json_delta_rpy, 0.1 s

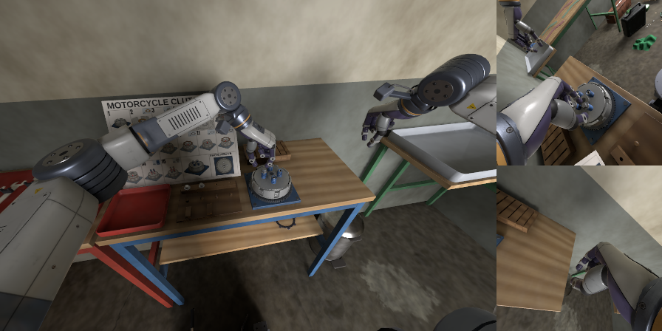R 515 -457 1023, 0 0 -100, 98 -21 0, 10, tips 15 29 124, 15 64 125, 6 44 74, -10 40 66, -21 39 60. L 538 -129 957, 0 -1 -100, 29 96 -1, 11, tips 15 -28 124, 15 -66 126, 7 -43 74, -10 -40 66, -21 -39 60. Base. Camera 133 -16 1310, 75 -13 -65, -18 -98 0

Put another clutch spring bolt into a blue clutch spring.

{"left": {"position": {"x": 1.8, "y": 11.3, "z": -2.1}, "rotation": {"roll": 0.1, "pitch": 0.0, "yaw": 6.6}, "grip": 0.11}}
